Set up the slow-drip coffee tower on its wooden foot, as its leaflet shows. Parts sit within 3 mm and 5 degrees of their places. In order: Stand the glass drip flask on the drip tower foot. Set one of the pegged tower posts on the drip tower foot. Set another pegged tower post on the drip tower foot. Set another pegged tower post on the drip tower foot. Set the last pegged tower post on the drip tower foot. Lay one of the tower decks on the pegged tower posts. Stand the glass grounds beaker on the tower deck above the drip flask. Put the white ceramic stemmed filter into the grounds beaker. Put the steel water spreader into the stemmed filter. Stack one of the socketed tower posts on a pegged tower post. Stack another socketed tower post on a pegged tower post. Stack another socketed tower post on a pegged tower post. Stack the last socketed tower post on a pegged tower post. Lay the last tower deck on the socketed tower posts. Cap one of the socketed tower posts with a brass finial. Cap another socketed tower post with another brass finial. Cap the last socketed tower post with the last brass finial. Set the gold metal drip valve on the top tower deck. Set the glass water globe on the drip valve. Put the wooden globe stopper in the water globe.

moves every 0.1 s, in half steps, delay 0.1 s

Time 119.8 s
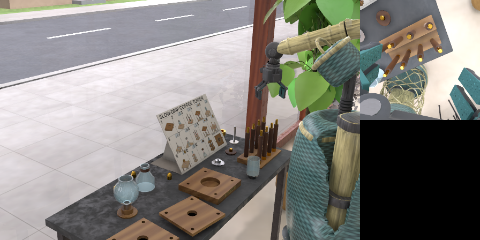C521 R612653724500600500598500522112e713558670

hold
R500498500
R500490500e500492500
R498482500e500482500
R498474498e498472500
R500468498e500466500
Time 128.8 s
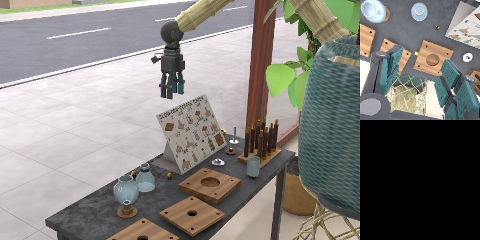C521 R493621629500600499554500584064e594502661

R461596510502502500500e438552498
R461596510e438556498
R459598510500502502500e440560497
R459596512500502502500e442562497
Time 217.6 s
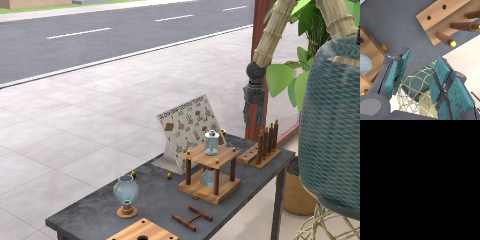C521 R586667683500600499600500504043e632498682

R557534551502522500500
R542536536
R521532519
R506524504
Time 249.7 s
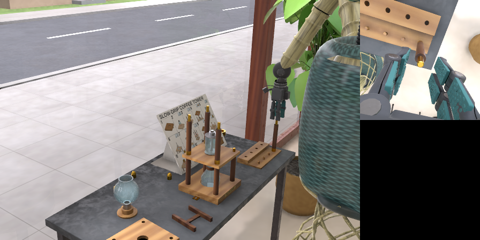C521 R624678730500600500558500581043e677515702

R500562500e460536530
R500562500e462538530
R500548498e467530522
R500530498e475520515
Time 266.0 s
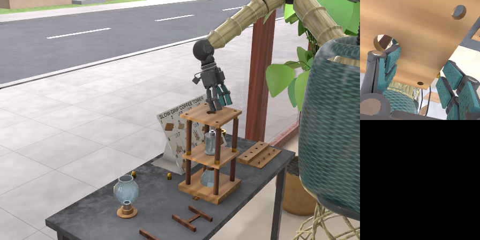C521 R543634639532592477558500581070e620526702

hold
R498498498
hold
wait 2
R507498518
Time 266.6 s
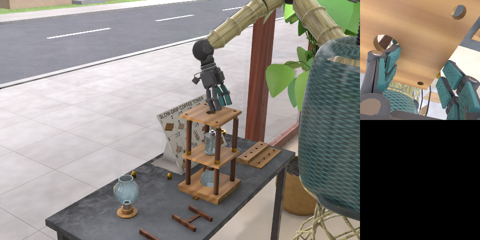C521 R543634639532592477558500581070e619526701

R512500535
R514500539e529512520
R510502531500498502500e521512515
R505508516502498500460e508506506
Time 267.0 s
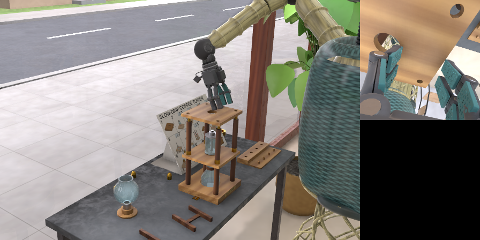C521 R545634645532592477558500581059e624527704

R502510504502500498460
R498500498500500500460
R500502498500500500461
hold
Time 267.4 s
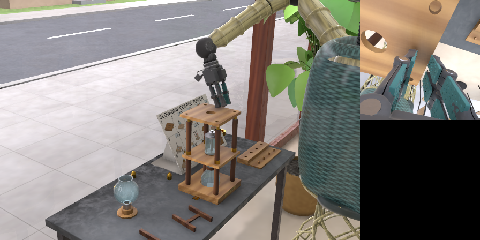C521 R545633647530592477558502582014e626528706

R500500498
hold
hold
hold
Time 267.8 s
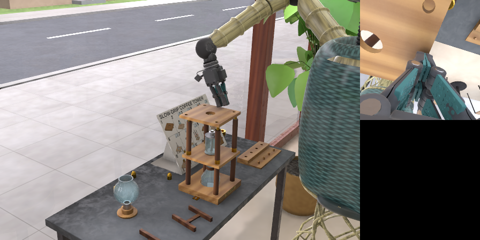C521 R545634647531592477558501582000e626528705

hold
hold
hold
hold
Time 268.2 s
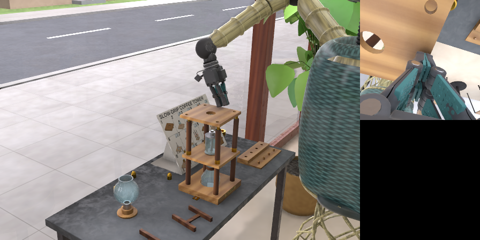C521 R545634647531592477558501582000e626528705

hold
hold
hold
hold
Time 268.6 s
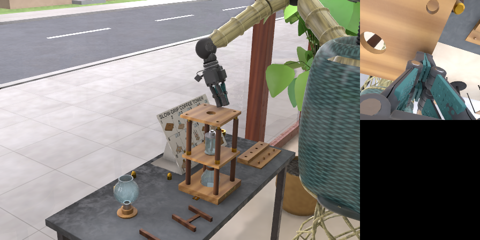C521 R545634647531592477558501582000e626528705

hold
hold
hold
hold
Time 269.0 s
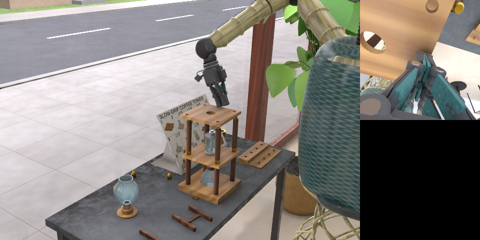C521 R545634647531592477558501582000e626528705

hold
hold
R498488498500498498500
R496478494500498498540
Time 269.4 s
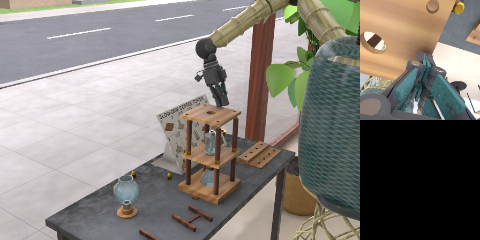C521 R545634647531592477558501582000e626528705

R493480484502498498540
R489486473502496498540
R489492475500496498540
R491494481500498500540e486500495
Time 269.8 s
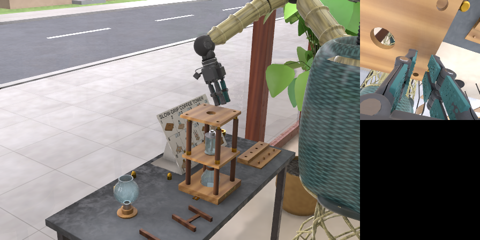C521 R544630644533592479556500583035e623525702

R496496492500500500533
R500498498
hold
hold
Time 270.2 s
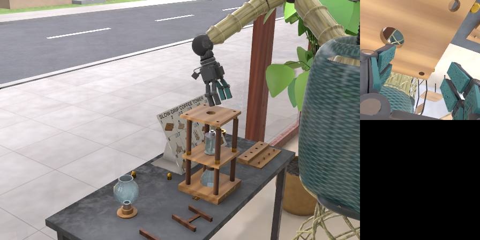C521 R543629642533592479555499583083e621525702

R500516500
R502530502
R502532500
R500526498
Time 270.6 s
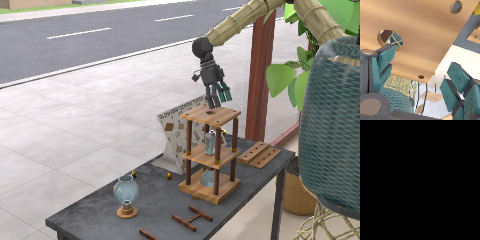C521 R543633642533592479555499583083e620526702

R500518498
R500512498
R500506500
Re504508506
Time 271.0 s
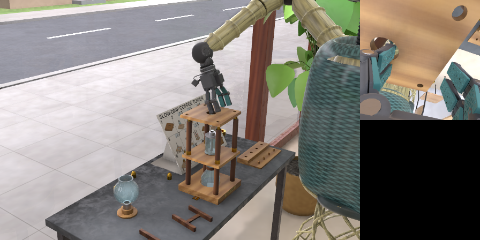C521 R543637642533592479555499583083e618527702

R500500500500500502460
R500500498500500502460
R500498498500500500460
R500502500500500498490
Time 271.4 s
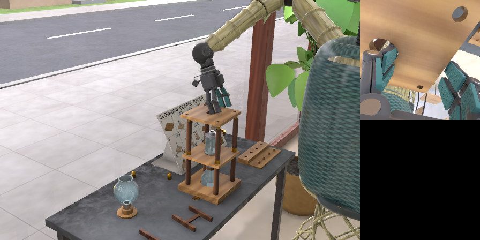C521 R543637642532592478555500583070e619528703

R498500500500500500490
R500494498500502500490
R500484496500504498500
R500482492500504500500
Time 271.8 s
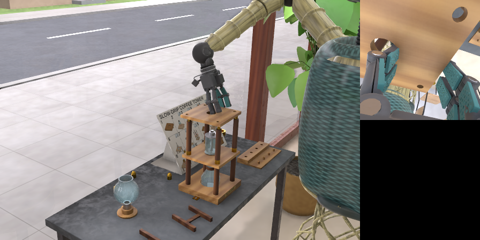C521 R543637642532592478556500583070e619528703

R500486492500504500500
R500490494
R500494498
hold
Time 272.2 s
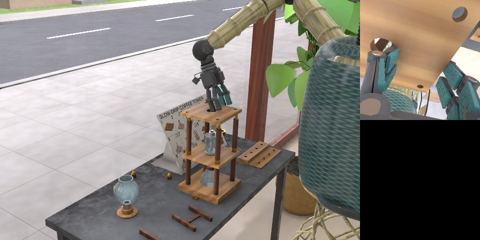C521 R543634640533592478558499581070e620526702

hold
R505500518
R510502535
R512502535
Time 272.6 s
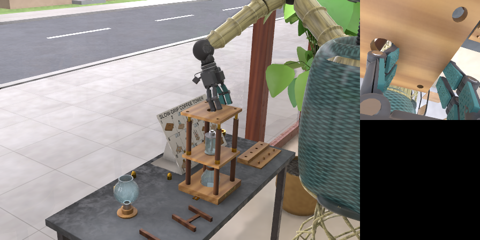C521 R544634643533592478558499582070e621526702

R509504523e517512515
R503508510500500502500
R500510502
R500510500
